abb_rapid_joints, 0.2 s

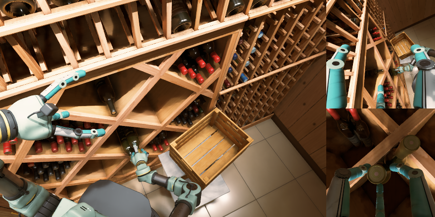R joints 54 15 -101 96 10 -56 28, 506 106 304, 63 54 -56, -41 84 35, 56, tips 0 -33 146, 29 16 147, -37 19 146. L joints 170 19 -84 66 161 -121 164, 293 48 1169, 76 -32 -57, -47 -87 -14, 142, tips 0 82 147, 71 -41 147, -71 -41 147. Torso joints 208. Camera 109 -243 1613, 48 20 -85, 36 -93 -1
T_ROB_R: MoveAbsJ [53.5,15.4,-100.8,95.9,9.6,-56.1,27.8], vmax, fine, tool0;
T_ROB_R: g_MoveTo 55.5;
T_ROB_R: Set_thumb [0.0,-33.3,146.3];
T_ROB_R: Set_index [28.6,16.1,146.8];
T_ROB_R: Set_middle [-36.7,18.8,145.5];
T_ROB_L: MoveAbsJ [169.9,18.9,-83.7,66.2,161.4,-121.1,163.9], vmax, fine, tool0;
T_ROB_L: g_MoveTo 142.1;
T_ROB_L: Set_thumb [0.0,82.0,146.6];
T_ROB_L: Set_index [71.1,-41.0,146.5];
T_ROB_L: Set_middle [-71.1,-41.0,146.5];
Set_torso [208.2];

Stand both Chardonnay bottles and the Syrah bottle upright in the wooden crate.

T_ROB_R: MoveAbsJ [45.5,16.9,-94.2,94.5,-4.1,-51.5,35.7], vmax, fine, tool0;
T_ROB_R: g_MoveTo 50.5;
T_ROB_R: Set_thumb [0.0,-33.1,146.4];
T_ROB_R: Set_index [28.5,16.1,146.9];
T_ROB_R: Set_middle [-29.1,16.5,146.7];
